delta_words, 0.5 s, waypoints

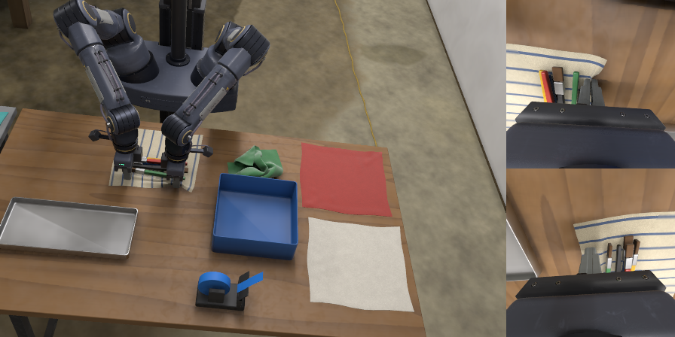R -226 1221 1076, 0 100 0, 3 0 100, 0. L -80 1234 1074, 0 100 2, -3 2 -100, 2. Base. Camera 1248, 9 73 68, 99 -12 0

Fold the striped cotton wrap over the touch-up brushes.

R near 9 tipaway 0 open 34 L down 3 away 1 tipaway 0 close 1 B500500500
